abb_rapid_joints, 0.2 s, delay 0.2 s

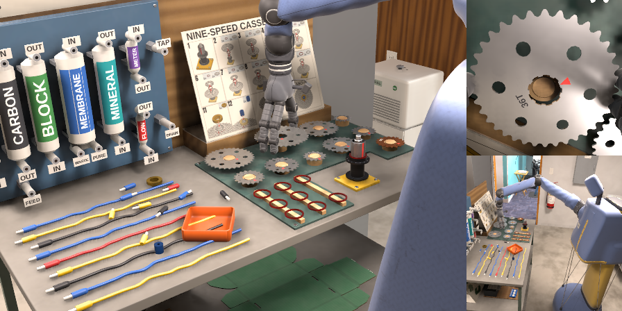R joints 116 48 -130 81 -72 20 15, 848 -528 871, 0 0 -100, -27 96 0, 141, tips 0 -83 178, 15 81 179, -15 81 179. Torso joints 582. Camera -172 675 1521, 65 -64 -41, -72 -69 -5
MoveAbsJ [116.1,48.0,-130.4,81.5,-72.2,19.7,15.0], vmax, fine, tool0;
g_MoveTo 141.3;
Set_thumb [0.0,-82.6,177.8];
Set_index [15.2,81.1,179.3];
Set_middle [-15.2,81.3,179.2];
Set_torso [582.0];

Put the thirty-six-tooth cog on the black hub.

MoveAbsJ [123.6,51.9,-131.7,90.1,-75.7,19.8,11.3], vmax, fine, tool0;
g_MoveTo 126.3;
Set_thumb [0.0,-56.0,181.9];
Set_index [15.2,60.8,183.1];
Set_middle [-15.2,61.0,183.0];
